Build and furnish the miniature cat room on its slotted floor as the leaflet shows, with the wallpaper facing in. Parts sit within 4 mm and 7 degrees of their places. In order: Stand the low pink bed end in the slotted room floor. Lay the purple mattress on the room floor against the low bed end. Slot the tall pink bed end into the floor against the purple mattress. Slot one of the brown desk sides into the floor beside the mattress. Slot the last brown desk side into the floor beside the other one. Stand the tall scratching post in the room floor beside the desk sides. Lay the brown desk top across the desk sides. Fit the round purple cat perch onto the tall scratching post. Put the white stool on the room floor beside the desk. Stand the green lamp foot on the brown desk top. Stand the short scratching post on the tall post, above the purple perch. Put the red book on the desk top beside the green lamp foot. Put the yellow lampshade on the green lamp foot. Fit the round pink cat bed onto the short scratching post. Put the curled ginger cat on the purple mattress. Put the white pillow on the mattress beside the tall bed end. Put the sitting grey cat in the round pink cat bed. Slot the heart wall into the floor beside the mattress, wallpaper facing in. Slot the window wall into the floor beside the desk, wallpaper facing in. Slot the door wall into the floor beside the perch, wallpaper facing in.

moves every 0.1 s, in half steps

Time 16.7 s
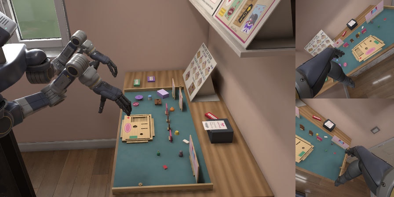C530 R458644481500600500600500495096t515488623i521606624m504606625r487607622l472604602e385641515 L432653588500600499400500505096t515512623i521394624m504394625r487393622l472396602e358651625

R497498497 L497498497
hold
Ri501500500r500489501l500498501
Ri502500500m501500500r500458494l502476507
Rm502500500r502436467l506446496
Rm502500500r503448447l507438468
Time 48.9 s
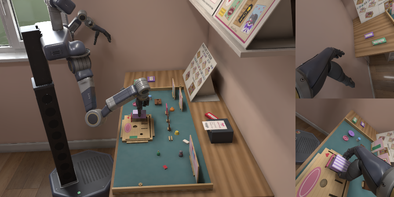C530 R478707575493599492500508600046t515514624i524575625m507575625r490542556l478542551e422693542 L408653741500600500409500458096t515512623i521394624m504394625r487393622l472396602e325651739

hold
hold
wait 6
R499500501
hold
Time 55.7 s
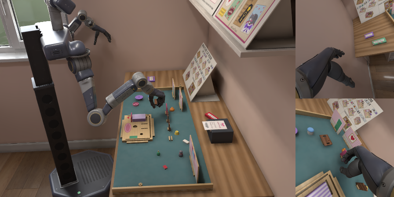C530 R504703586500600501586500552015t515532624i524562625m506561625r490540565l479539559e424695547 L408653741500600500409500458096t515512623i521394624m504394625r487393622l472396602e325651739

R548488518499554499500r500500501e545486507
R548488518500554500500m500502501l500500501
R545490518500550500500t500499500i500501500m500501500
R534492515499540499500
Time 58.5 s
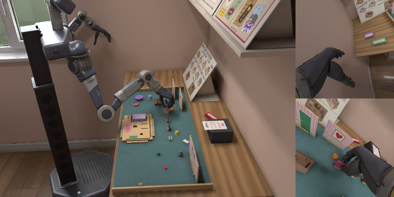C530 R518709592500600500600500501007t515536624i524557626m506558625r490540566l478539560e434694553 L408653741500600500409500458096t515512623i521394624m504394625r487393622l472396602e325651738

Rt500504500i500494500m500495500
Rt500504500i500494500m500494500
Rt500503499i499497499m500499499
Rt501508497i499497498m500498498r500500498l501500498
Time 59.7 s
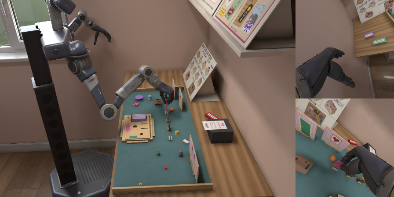C530 R518701592500600500600500501001t515538625i524553626m506554625r490540560l479539554e438690551 L408653741500600500409500458096t515512623i521394624m504394625r487393622l472396602e325651738

Rr500501498l500501498
hold
hold
R486498491498500504500r500501499l500501499
R471496481497500508500
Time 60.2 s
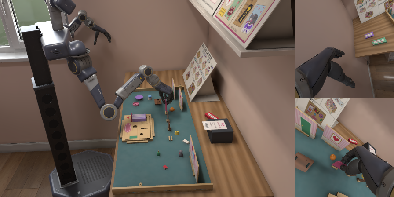C530 R517701591498600499600502501001t515538625i524553626m506554625r490541558l478541552e438690551 L408653741500600500409500458096t515512623i521394624m504394625r487393622l472396602e325651738

R451494466494502517500
R435494455494502525500e493494481
R425494447492502530500e491492479
R425494447491502528500e489494480
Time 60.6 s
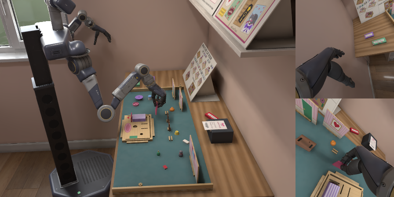C530 R504700582483598495598517499001t515538625i524553626m506554625r490542557l478541552e435690548 L408653741500600500409500458096t515512623i521394624m504394625r487393622l472396602e325651738

R437494458492502524500
R453496468494502520500
R472498480495502513500
R486498488498500507500
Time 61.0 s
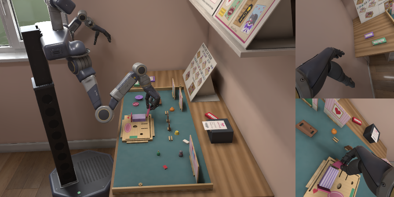C530 R493699575469595491595531496001t515538625i524553626m506554625r490542557l478541552e434690546 L408653741500600500409500458096t515512623i521394624m504394625r487393622l472396602e325651738

hold
hold
hold
hold
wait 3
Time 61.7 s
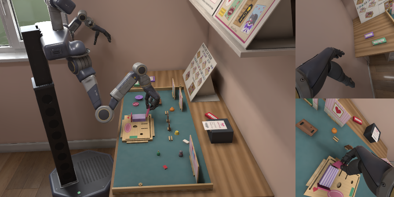C530 R493699575468594491595532497001t515538625i524553626m506554625r490542557l478541552e434690545 L408653741500600500409500458096t515512623i521394624m504394625r487393622l472396602e325651738

R497512500497502500500
R496526501
R494528503
R493520504
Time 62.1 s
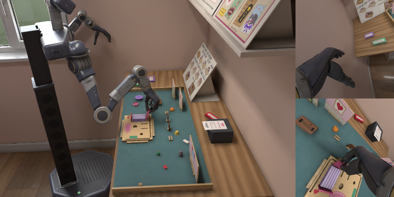C530 R492704575468594490595532495001t515538625i524553626m506554625r490542557l478541552e431692547 L408653741500600500409500458096t515512623i521394624m504394625r487393622l472396602e325651738

R494512503
R497508500
R501504499
R503502497499500499500
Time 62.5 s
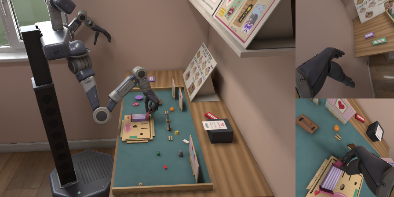C530 R492705575468594490595532495001t515538625i524553626m506554625r490542557l478541552e430693547 L408653741500600500409500458096t515512623i521394624m504394625r487393622l472396602e325651738

R501500499500500494500
R497498500500500492500
R492498500500498486500
R486498500500496480500
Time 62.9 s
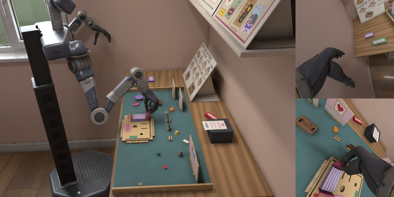C530 R492705575476597489597524496001t515538625i524553626m506554625r490542557l478541552e426695548 L408653741500600500409500458096t515512623i521394624m504394625r487393622l472396602e325651738

R483498502501498477500
R483498502501498477500
R486500503500498480500e446522527
R489502500502498484500
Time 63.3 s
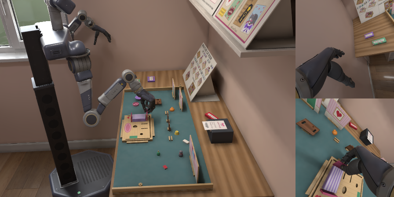C530 R489705576492599490600508498001t515538625i524553626m506554625r490542557l478541552e414700554 L408653741500600500409500458096t515512623i521394624m504394625r487393622l472396602e325651738

R492502497505498487500
R493504496507500490500t501509497i499494498m500497499r499501500
R494506494509500495500
R495506491510500496500e475510540
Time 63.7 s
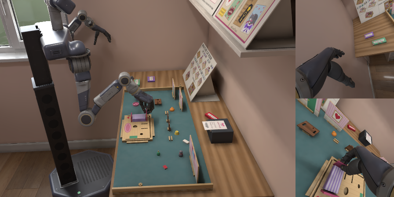C530 R488706576498600495600502499001t515538624i524553626m506554626r490542557l478541552e406703562 L408653741500600500409500458096t515512623i521394624m504394625r487393622l472396602e325651739

R496506490510500496500e481510541
R497506491509500497500e488506531
Re495502513
R500502497
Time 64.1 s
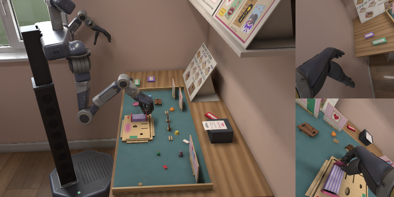C530 R488707575500600500600500499001t515538624i524553626m506554626r490542557l478541552e403705568 L408653741500600500409500458096t515512623i521394624m504394625r487393622l472396602e325651739

hold
R499500499
hold
hold
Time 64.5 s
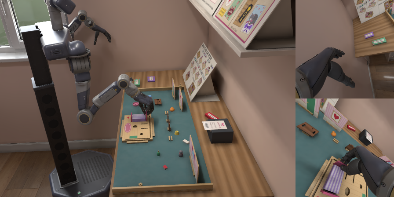C530 R488708575500600500600500499001t515538624i524553626m506554626r490542557l478541552e403705568 L408653741500600500409500458096t515512623i521394624m504394625r487393622l472396602e325651739

Rt500504499i499497499m500498499
Rt500499500i500499500m500499500
Rt500498500i500502500m500502500
Rt500498500i500503500m500503500
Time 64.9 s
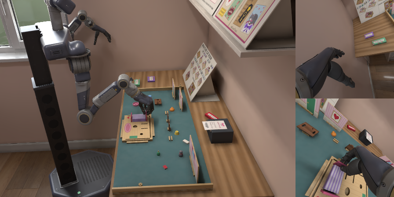C530 R488708575500600500600500499004t515536625i525554626m506555626r490542557l478541552e403705568 L408653741500600500409500458096t515512623i521394624m504394625r487393622l472396602e325651739

Rt500497500i500505500m500505500
Rt500494500i500509500m500507500r500500502l500500502
Rt500496500r500500503l500499504
Ri499504500r500500504l500499503
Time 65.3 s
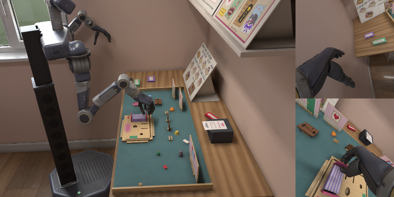C530 R488708575499600500600501499016t515531625i524562626m506562626r490542559l478541554e403705568 L408653741500600500409500458096t515512623i521394624m504394625r487393622l472396602e325651739

Rr500498506l501498503
Rr500498504l501499504
R499494499r500498503l501499504
R499480499r500500502l500500502
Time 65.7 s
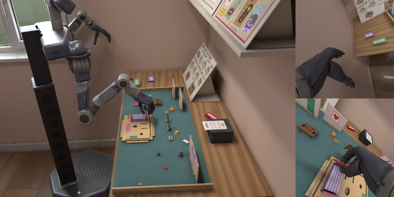C530 R488707575500600500600500499017t515531625i524563626m506563626r490540565l479539559e403705568 L408653741500600500409500458096t515512623i521394624m504394625r487393622l472396602e325651739

R503468497l500500501
R511462495
R534468492
R567484489
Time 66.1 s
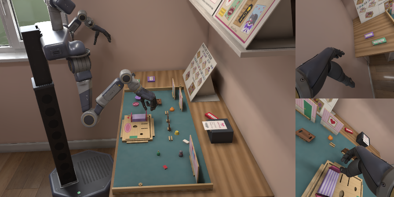C530 R494700574499600499600501499017t515531625i524563626m506563626r490540566l478539559e412701555 L408653741500600500409500458096t515512623i521394624m504394625r487393622l472396602e325651739

R589498486
R598506487
R589508486501498499500
R568506487e541472480
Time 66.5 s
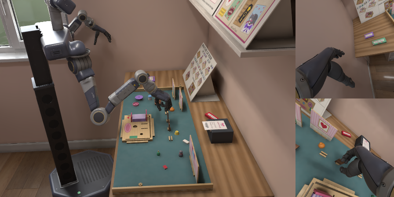C530 R514701571499600500600501500017t515531625i524563626m506563626r490540566l478539559e427693546 L408653741500600500409500458096t515512623i521394624m504394625r487393622l472396602e325651739

R544504491e526482486
R523502495e511492495
R509502497
hold
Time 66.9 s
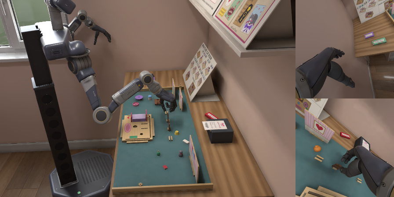C530 R518701570499600500600501500017t515531625i524563626m506563626r490540566l478539559e431690544 L408653741500600500409500458096t515512623i521394624m504394625r487393622l472396602e325651738

hold
hold
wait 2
R500510497500498500500
R500522497499496499500
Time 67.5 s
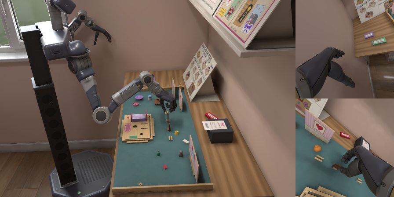C530 R519702570500600500600500500017t515531625i524563626m506563626r490540566l478539559e431691545 L408653741500600500409500458096t515512623i521394624m504394625r487393622l472396602e325651738

R499530499
R500532500501498499500
R500528500
R499520499
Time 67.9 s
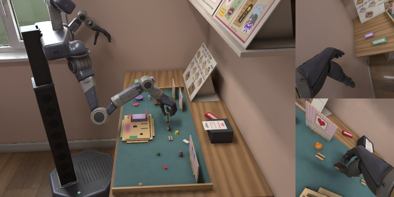C530 R519709570500600500600500502017t515531625i524563626m506563626r490540566l478539559e427693547 L408653741500600500409500458096t515512623i521394624m504394625r487393622l472396602e325651738

hold
hold
hold
Rt500506500i500493500m500494500
R499500499
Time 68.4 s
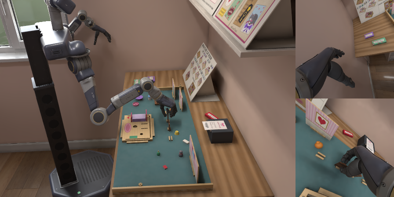C530 R519710570500600500600500502015t515532625i524562626m506562626r490540566l478539559e426694547 L408653741500600500409500458096t515512623i521394624m504394625r487393622l472396602e325651738

Rt500506499i500492499m500494499
Rt500506499i500492499m500494499
Rt500505500m500495500
Rt500499500i500499499m500495500
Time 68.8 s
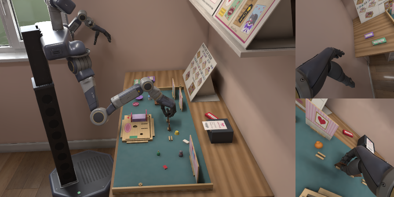C530 R519710570500600500600500502002t515537625i524553626m506555625r490540566l478539559e426694547 L408653741500600500409500458096t515512623i521394624m504394625r487393622l472396602e325651738

Rt501503499i499497499m500500499
Rt501508497i499496498m500499498r500500498l501501498
R497496500t501510497r500500497
R497488500i499495498m500497499l501501497
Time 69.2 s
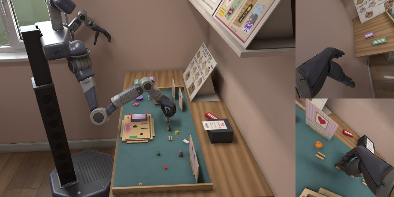C530 R519710570500600500600500502002t515537624i524553626m506554625r490541564l479540558e426694547 L408653741500600500409500458096t515512623i521394624m504394625r487393622l472396602e325651738

R499478499r500500497
R499472499r500500497l500500498
R499470499l500500498
R500474500r500500497l500500498
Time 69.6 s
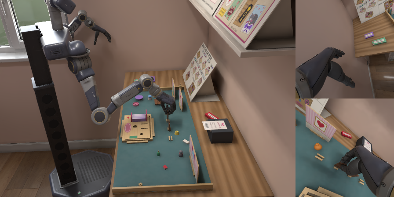C530 R519705570500600500600500502001t515538624i524553625m506555625r490540561l479540555e429692546 L408653741500600500409500458096t515512623i521394624m504394625r487393622l472396602e325651738

R500482500
Rr500501498l500501498
hold
hold
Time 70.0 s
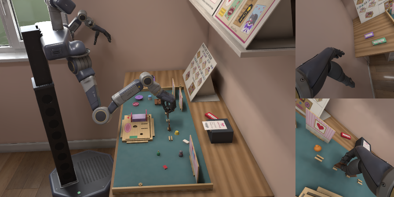C530 R519703570500600500600500502001t515538624i524553625m506555625r490541559l478541553e430691545 L408653741500600500409500458096t515512623i521394624m504394625r487393622l472396602e325651738

R493500496501506501500r500501499
R486500494501516501500e494502500
R478500491504528502500
R472500488507538504500
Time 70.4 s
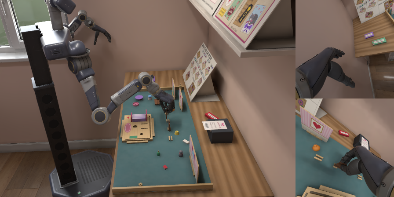C530 R516703569500600502600501490001t515538624i524553625m506555625r490542558l478541553e429692546 L408653741500600500409500458096t515512623i521394624m504394625r487393622l472396602e325651738

R468500487507546507500
R465500486507550507500
R464498485507550507500
R464500485505550509500
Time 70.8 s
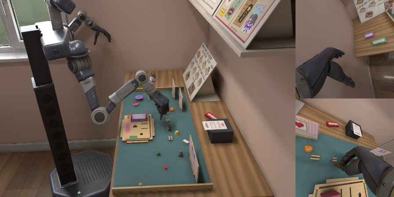C530 R509703567496600509589507456001t515538624i524553625m506555625r490542558l478541553e427695550 L408653741500600500409500458096t515512623i521394624m504394625r487393622l472396602e325651738

R464500485504550510500e508500506
R464500485505550511500e511498503
R464500485505550511500e515496505
R471496489505546509500e519482476
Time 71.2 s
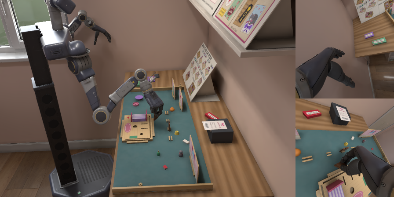C530 R501703564494599515566515426001t515538624i524553625m506555625r490542558l478541553e429695552 L408653741500600500409500458096t515512623i521394624m504394625r487393622l472396602e325651738

R494484503506530503500e532436412
R492492497504520504500e530388361
R475510482501518510500e513398386
R472512480500518511500e501452452
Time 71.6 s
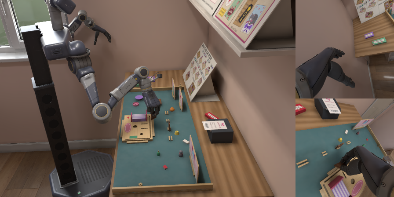C530 R499702564494598518551518416001t515538624i524553625m506555625r490542558l478541553e433678530 L408653741500600500409500458096t515512623i521394624m504394625r487393622l472396602e325651738

R483504491501514507500e504486490
R490500498503512506500e507486490
R489500497503514506500e509474483
R479498492503528509500e515442464
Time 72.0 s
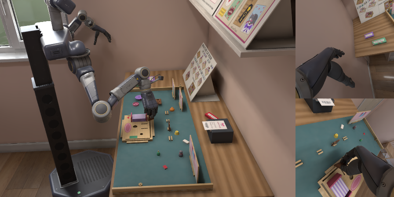C530 R495703562491598520539522410001t515538624i524553625m506555625r490542558l478541553e434674527 L408653741500600500409500458096t515512623i521394624m504394625r487393622l472396602e325651739

R468500487504542513500t502508498i499496499m499496498e519418454
R464500482503546514500e518418461
R466498485503544514500e513432473
R473498489503536514500e509452483
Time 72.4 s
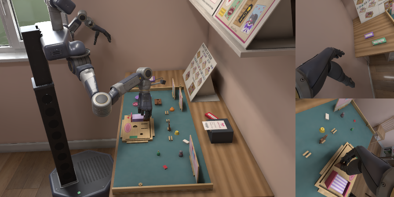C530 R488703559489596525506526404001t515538625i525553626m506554625r490542558l478541553e438658519 L408652740500600500409500458096t515512623i521394624m504394625r487393622l472396602e325651739

R480500491503526511500e506470492
R487500495501514507500e504478493
R494498497500508503500e503482494
hold
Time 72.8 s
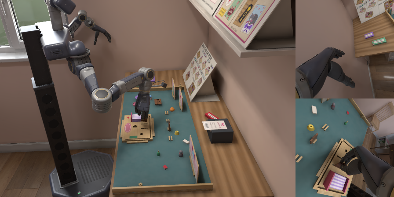C530 R485703558487595527491526404001t515538625i525553626m506554625r490542558l478541553e438652517 L408653741500600500409500458096t515512623i521394624m504394625r487393622l472396602e325651738

hold
hold
hold
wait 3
R497506500500500497500e500492497
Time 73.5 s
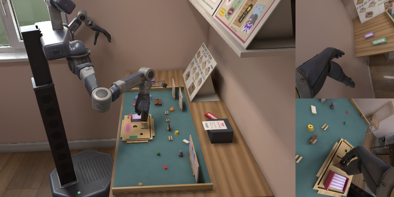C530 R485703558487595527491526404001t515538625i525553626m506554625r490542558l478541553e439652517 L408653741500600500409500458096t515512623i521394624m504394625r487393622l472396602e325651738

R499510501499502496500e500492497
R499512501e503488497
R499512501e503488497
R499510499e503486497
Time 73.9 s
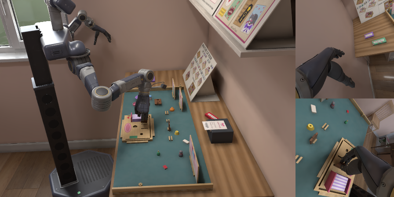C530 R485706559489596527491526404001t515538625i525553626m506554625r490542558l478541553e439650516 L408653741500600500409500458096t515512623i521394624m504394625r487393622l472396602e325651738

R499506499e502484496
R499502496e502482496
R499500496e502482496
R500500497497498500500e507480499
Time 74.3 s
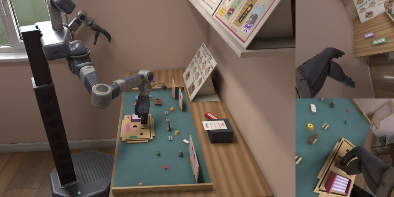C530 R485707558489596527491526404001t515538625i525553626m506554625r490542558l478541553e439646516 L408653741500600500409500458096t515512623i521394624m504394625r487393622l472396602e325651738

R499498501492498500500e517474503
R500498506484498498500t500508497e531466512
R500498511480498500500e545462524
R501498513477498499500e552458531
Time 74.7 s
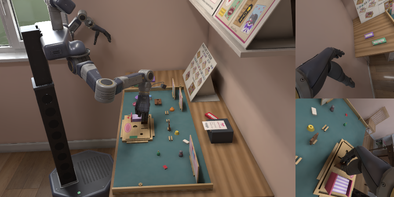C530 R486707559489598517492516402001t515538624i525553626m506554625r490542558l478541553e445639518 L408652740500600500409500458096t515512623i521394624m504394625r487393622l472396602e325651738

R501498513477496499500e550462535
R501498510482496498500e540468531
R500500508486498497500e532478528
R496502507489500494500e524486522
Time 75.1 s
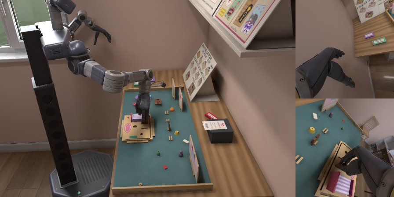C530 R486707561490599502495502400001t515538624i525553626m506554625r490542558l478541553e454632525 L408653741500600500409500458096t515512623i521394624m504394625r487393622l472396602e325651738

R494502506492500491500e517484515
R491506503495498489500e508488509
R490506501495500486500e507486507
R489506500496500487500
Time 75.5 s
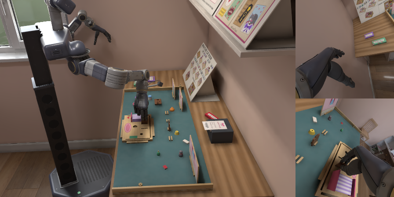C530 R485708562498600497495497400001t515538624i525553626m506554625r490542558l478541553e457629527 L408653741500600500409500458096t515512623i521394624m504394625r487393622l472396602e325651738

R490506501499500490500
hold
R497500500501500499500
hold
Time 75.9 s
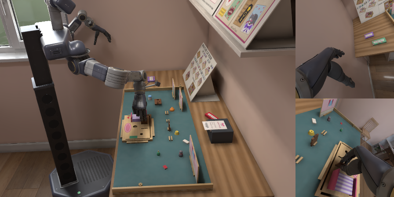C530 R484709562503600496495496400001t515538624i525553626m506554625r490542558l478541553e456629527 L408653741500600500409500458096t515512623i521394624m504394625r487393622l472396602e325651738

hold
R499500499t501504499i499498499m500498499
Rt500501500i500499500m500499500
Rt500498500i500502500m500502500
Rt500497500i500503500m500503500
Rt500496500i500504500m500504500
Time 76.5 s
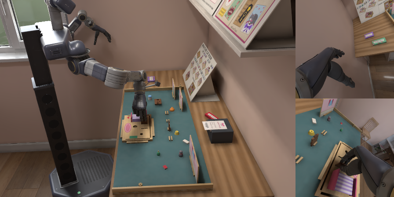C530 R484709562503600496495497400005t514535624i524554626m506556625r490542558l478541553e456629527 L408653741500600500409500458096t515512623i521394624m504394625r487393622l472396602e325651738

Rt500494500i500509500m500506500r500500502l500500502
Rt500497500m500505500r500499505
Rm500504500r500499504l501497503
Ri499502500r500500503l501498503
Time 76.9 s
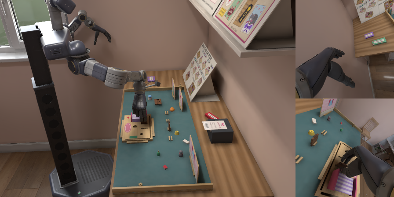C530 R484709562503600497495497400017t514531624i524563626m506562625r490541562l478540555e456629527 L408653741500600500409500458096t515512623i521394624m504394625r487393622l472396602e325651738

Rr500500502l500500503
R499492499r500500502l500501503
R499482499r500500502l500500502
R499468499500498500500r500500502
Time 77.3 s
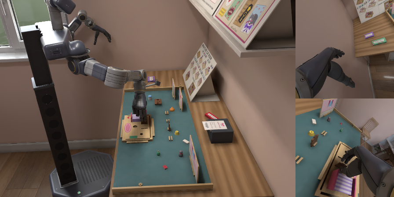C530 R484707562503600497495497400017t514531624i523563626m506563625r490541564l478540558e456628526 L408653741500600500409500458096t515512623i521394624m504394625r487393622l472396602e325651738

R500456497500496500500l500500501e494462497
R507458496500488500500r500499501l501500501e494454500
R517472495499476501500e494460500
R527486491500464503500e487470493
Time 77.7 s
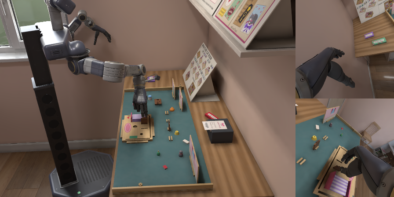C530 R486700561503600496505496400017t514531624i523563626m506563625r490540566l479539560e454620526 L408653741500600500409500458096t515512623i521394624m504394625r487393622l472396602e325651738

R534496487500454503500e481476485
R536502485500448503500e478478485
R537502487501448501500e475476485
R537502487500448500500
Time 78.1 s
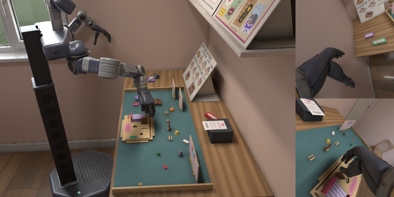C530 R494700558501600498540497409017t514531624i523563626m506563625r490540566l479539560e450615523 L408653740500600500409500458096t515512623i521394624m504394625r487393622l472396602e325651738

R537500487500448500500
R537502487501448501500
R537502487501448501500e466482482
R537500487500448500500
